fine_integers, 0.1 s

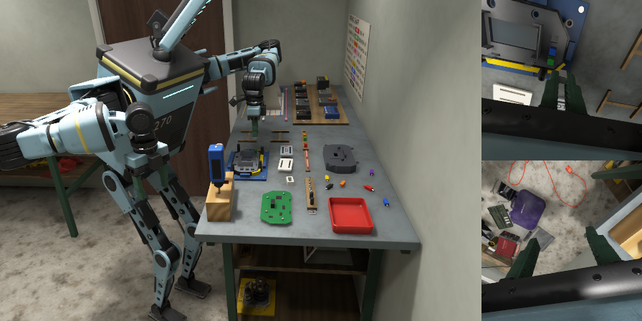R 352 -376 144, 1 0 -100, 17 99 0, 70. L 366 193 102, -1 0 -100, -40 92 0, 11. Base. Camera 1018 -985 650, -47 76 -44, 86 51 -4
35207,-37598,14397,2663,31255,46,7000,36573,19308,10156,6439,-30698,-14,1072,0,0,0

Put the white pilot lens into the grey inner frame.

35198,-37573,14433,2664,31248,55,7000,34346,16599,8456,6426,-30673,30,0,-16,-4,0
